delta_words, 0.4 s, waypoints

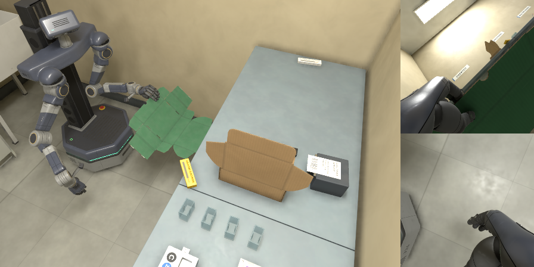R -741 1446 905, -52 60 60, 59 77 -25, 96, tips 15 -12 123, 21 106 124, 4 107 126, -12 107 122, -28 104 102. L -279 1160 1320, 81 34 -47, -16 91 39, 0, tips 16 -42 123, 21 -55 126, 6 -52 125, -12 -48 121, -28 -50 110. Base. Camera 1783, 0 74 67, 100 0 0

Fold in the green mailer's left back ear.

R right 0t500500500i500500500m500500500r500501500l500500500 L left 7 up 53 away 10 tipnear 4 ccw 3 tipright 5t499467483i498527485m500509495r501507496l500499500 B500500500
